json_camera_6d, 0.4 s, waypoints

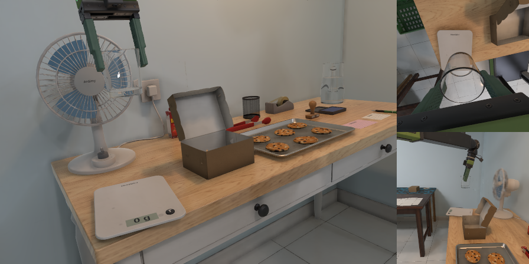R -155 -142 581, 23 97 4, 83 -22 52, 79. Camera 308, -9 -96 -26
{"arm": {"position": [-0.155, -0.142, 0.581], "rotation": [-0.512, 0.081, 0.855, 0.828, -0.217, 0.517], "gripper": 0.079}}

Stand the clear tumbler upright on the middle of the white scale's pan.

{"arm": {"position": [-0.163, -0.134, 0.551], "rotation": [-0.512, 0.084, 0.855, 0.829, -0.214, 0.517], "gripper": 0.075}}
